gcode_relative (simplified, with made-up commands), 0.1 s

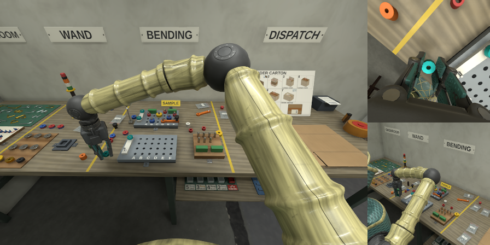R 507 409 845, 1 1 -100, 58 -81 0, 26. Base. Head 7 37. Camera 136 11 1322, 79 10 -60, 12 -99 0

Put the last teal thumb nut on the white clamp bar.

G91 G1 X8.4 Y-14.1 Z6.9 A0.4 B-0.3 C7.0 S0.1
